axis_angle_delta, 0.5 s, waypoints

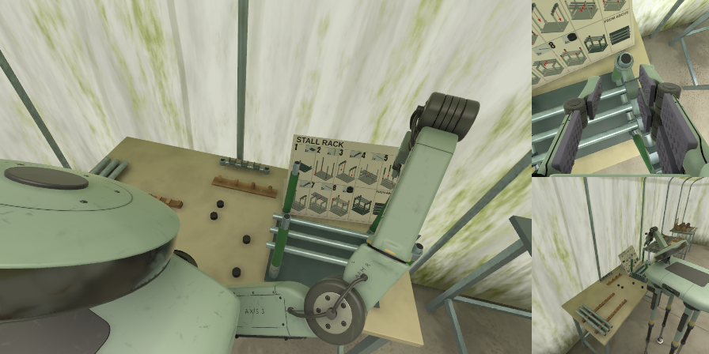R 689 -376 367, 47 -11 -88, -6 -99 9, 38. Base. Camera 100 -237 781, 67 27 -70, 45 -89 9

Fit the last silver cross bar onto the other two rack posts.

position: 0.5 0.5 0.0; rotation: 0.00 0.00 -1.00 2.5
base: 0.0 0.0 0.0
